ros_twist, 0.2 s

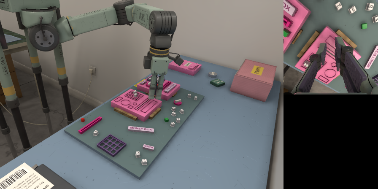R 719 85 79, 0 0 -100, 64 -77 0, 17. Base. Camera 1010 -476 451, -45 73 -52, 83 55 6

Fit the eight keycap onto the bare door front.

twist: {linear: {x: 0.147, y: 0.013, z: 0.000}, angular: {x: 0.00, y: -0.01, z: -1.67}}
gripper: {position: 0.017}
cmd_vel: {linear: {x: 0.000, y: 0.000}, angular: {z: 0.00}}
